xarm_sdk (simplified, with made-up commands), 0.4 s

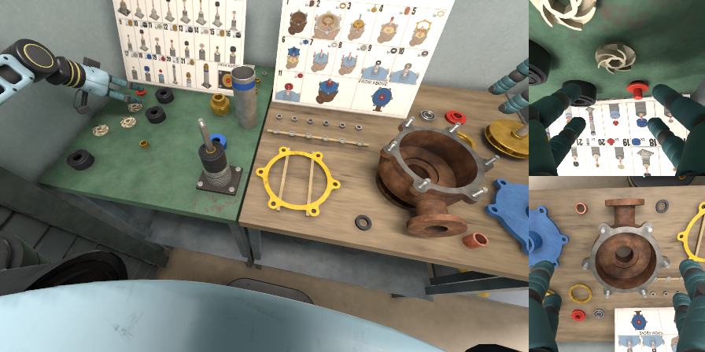R 402 -299 1120, 0 0 -100, 0 100 0, 112, tips 19 -66 131, 19 66 131, -19 66 131, -19 -66 131. L 583 537 878, 65 -18 -74, 26 97 0, 64, tips 19 40 131, 19 -40 131, -19 -40 131, -19 40 131. Base. Camera 120 15 1289, 52 11 -85, 21 -98 0
right.set_servo_cartesian([402.1, -298.6, 1120.3, -180.0, -0.1, 180.0])
right.set_gripper_position(850)
right.move_thumb(18.6, -65.9, 131.1)
right.move_index(18.6, 65.7, 131.2)
right.move_middle(-18.6, 65.7, 131.2)
right.move_ring(-18.6, -65.7, 131.2)
left.set_servo_cartesian([583.3, 536.7, 877.9, -179.7, 42.1, 165.2])
left.set_gripper_position(491)
left.move_thumb(18.9, 40.2, 131.0)
left.move_index(18.6, -40.5, 131.2)
left.move_middle(-18.6, -39.7, 131.2)
left.move_ring(-18.6, 39.7, 131.2)
base.move(0.0, 0.0, 0.0)

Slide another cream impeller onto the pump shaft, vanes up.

right.set_servo_cartesian([402.1, -298.5, 1120.3, -180.0, -0.1, 180.0])
left.set_servo_cartesian([582.6, 535.6, 852.8, -179.7, 42.0, 165.2])
left.set_gripper_position(412)
left.move_thumb(18.9, 35.2, 131.0)
left.move_index(18.6, -35.5, 131.2)
left.move_middle(-18.6, -34.7, 131.2)
left.move_ring(-18.6, 34.7, 131.2)
base.move(-0.1, -0.1, 0.0)
